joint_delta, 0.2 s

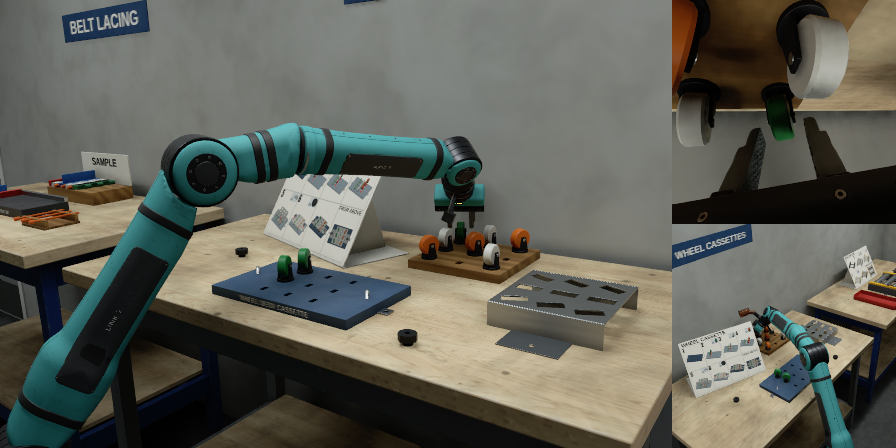R joints 5 30 68 37 59 -65, 1052 28 73, 45 48 -75, -73 69 0, 40. Camera 89 -1094 420, 47 85 -23, 87 -49 -4

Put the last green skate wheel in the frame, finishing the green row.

R500501498499502501460
